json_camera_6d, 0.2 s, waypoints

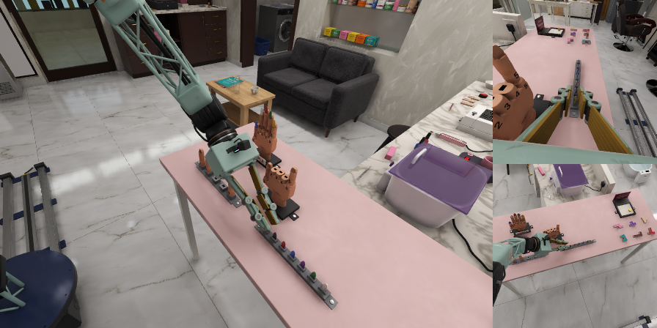R 58 152 615, 49 87 -6, -78 41 -47, 18. Camera 1395, 3 -76 -65
{"arm": {"position": [0.058, 0.152, 0.615], "rotation": [0.380, -0.280, -0.882, -0.785, 0.407, -0.467], "gripper": 0.018}}

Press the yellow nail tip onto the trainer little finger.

{"arm": {"position": [0.059, 0.154, 0.616], "rotation": [0.384, -0.281, -0.879, -0.779, 0.412, -0.472], "gripper": 0.000}}
